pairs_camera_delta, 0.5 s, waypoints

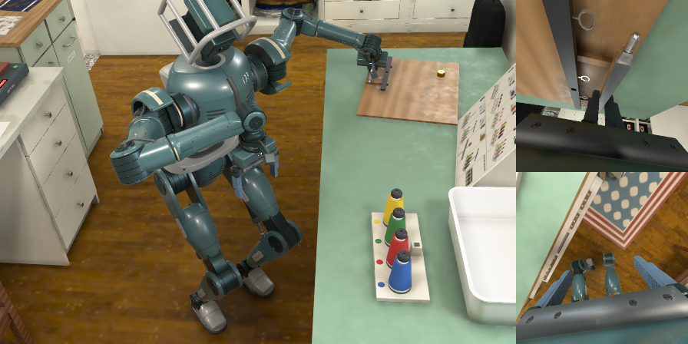R -3 27 1484, 7 77 63, -75 46 -47, 110. L 454 -404 2227, 22 26 94, -96 -13 26, 11. Base. Camera 1168, -7 -77 -63

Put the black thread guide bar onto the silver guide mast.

R: position x=+0 y=+0 z=+0 | L: position x=-11 y=+88 z=-180 rotation rx=-17.6 ry=-3.3 rz=+3.2 grip=-11 | base forward=+0 left=+0 turn_left=+0.0
